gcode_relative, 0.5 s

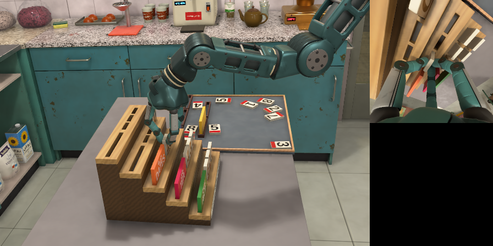R 563 252 142, 8 3 -100, -98 -19 -9, 7, tips 0 -16 153, 8 5 151, -9 5 150. Base. Camera 179 1066 644, 34 -82 -46, -93 -35 -6

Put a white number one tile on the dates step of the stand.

G91 G1 X0.0 Y0.0 Z0.0 A0.0 B0.0 C0.0 S10.9
M100 (thumb) 0.0 -13.9 5.5
M100 (index) 5.1 8.1 3.1
M100 (middle) -2.2 7.1 1.0
